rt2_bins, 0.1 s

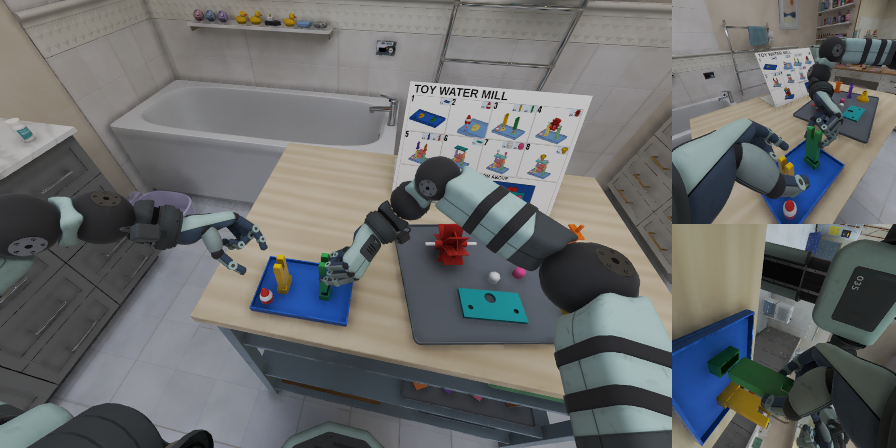R 409 94 97, -4 82 -58, -100 -4 1, 18, tips 13 18 104, 12 58 106, 6 38 54, -9 36 48. L 365 211 169, -20 -67 -71, -96 29 0, 26, tips 13 -12 105, 13 -66 105, 5 -36 62, -9 -34 55. Base. Head 12 48. Camera 131 18 549, 65 14 -75, 21 -98 0

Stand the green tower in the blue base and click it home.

0 128 128 128 128 128 128 246 128 128 128 128 128 128 128 128 128 128 128 128 128 128 128 128 128 128 173 128 128 128 128 128 128 128 128 128 128 128 128 128 128 128 128 128
